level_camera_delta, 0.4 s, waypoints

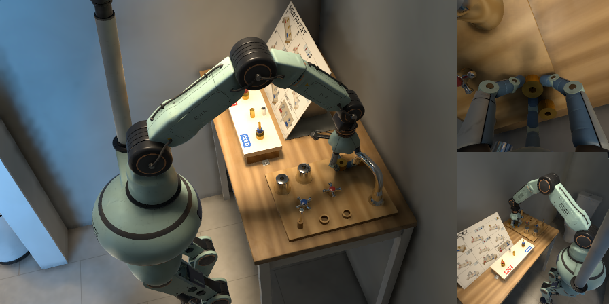R 249 1291 1058, -1 100 0, 67 1 74, 29, tips 0 -23 146, 19 11 147, -20 11 147. Base. Camera 1323, -7 75 66, 100 9 0

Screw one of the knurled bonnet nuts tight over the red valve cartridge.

R482462519500478500485t500516492i481489489m518489490 B500500500
